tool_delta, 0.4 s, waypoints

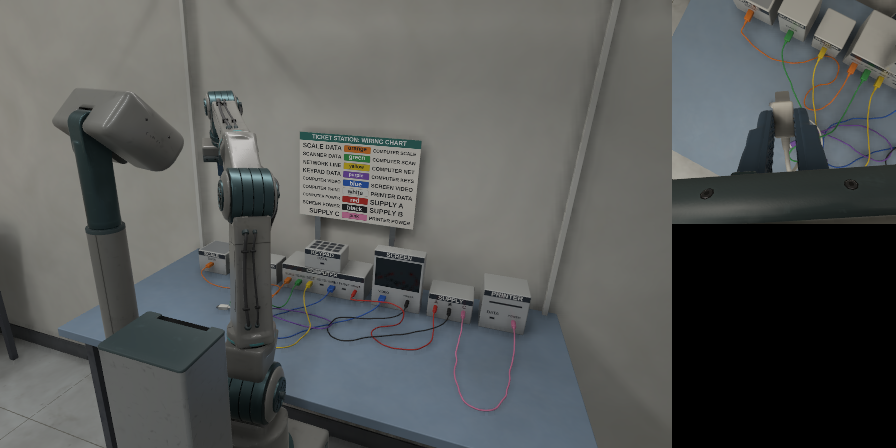R -297 268 1117, -10 90 42, 97 0 23, 16. Base. Camera 701, 1 33 94, 100 -3 0

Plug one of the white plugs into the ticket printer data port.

R492604392479498543484 B500500500
